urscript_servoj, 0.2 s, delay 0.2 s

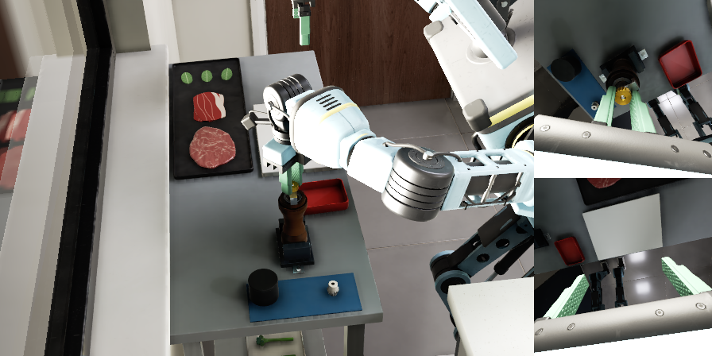R joints 159 45 -98 96 -60 106 -126, 465 -248 319, 1 0 -100, 0 -100 0, 110. L joints 141 27 -100 89 109 -90 16, 537 122 180, 0 -1 -100, -70 -72 1, 22. Torso joints 374. Camera 656 1341 1235, -4 -76 -65, -99 10 -5
servoj([2.7726, 0.7863, -1.7092, 1.6797, -1.0498, 1.8527, -2.2041]) # right
rq_move(0) # right
servoj([2.4614, 0.4717, -1.7387, 1.5521, 1.9074, -1.5778, 0.2816]) # left
rq_move(203) # left
set_torso([0.374])

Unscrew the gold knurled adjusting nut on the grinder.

servoj([2.7752, 0.7865, -1.7079, 1.6783, -1.0486, 1.8552, -2.2041]) # right
servoj([2.5351, 0.4569, -1.8389, 1.5532, 1.9767, -1.5177, 1.1653]) # left
rq_move(255) # left
set_torso([0.373])
